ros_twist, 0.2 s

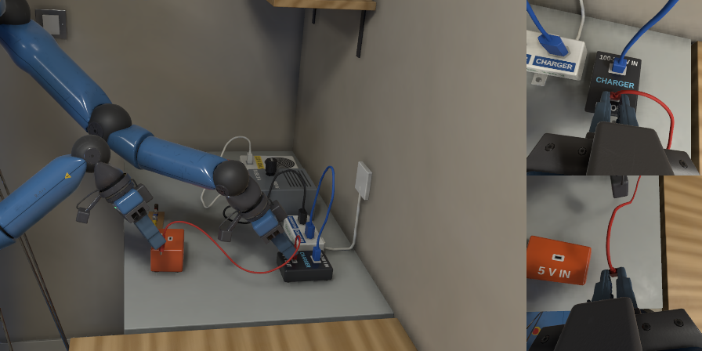R 407 -185 106, 57 -15 -81, 19 -93 31, 11. L 698 -168 62, 62 1 -79, 1 -100 0, 15. Base. Camera 356 -1398 782, 20 90 -39, 98 -19 7

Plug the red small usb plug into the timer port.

right_twist: {linear: {x: 0.000, y: 0.000, z: 0.000}, angular: {x: 0.00, y: 0.00, z: 0.00}}
right_gripper: {position: 0.001}
left_twist: {linear: {x: 0.000, y: 0.001, z: -0.040}, angular: {x: -0.02, y: 0.08, z: 0.00}}
left_gripper: {position: 0.000}
cmd_vel: {linear: {x: 0.000, y: 0.002}, angular: {z: 0.00}}
